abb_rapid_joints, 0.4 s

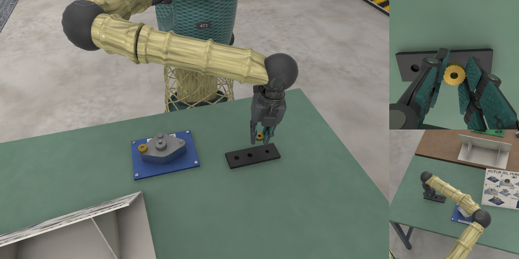R joints 102 18 79 92 100 82 -95, 750 100 87, 2 0 -100, 21 98 1, 24. Torso joints 531. Camera 1170 -133 664, -63 5 -78, 11 99 -2
MoveAbsJ [101.7,17.5,79.2,91.8,100.0,82.0,-95.1], vmax, fine, tool0;
g_MoveTo 24.1;
Set_torso [530.8];

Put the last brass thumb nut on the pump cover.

MoveAbsJ [102.8,26.7,79.2,97.3,99.9,83.5,-115.5], vmax, fine, tool0;
g_MoveTo 18.4;
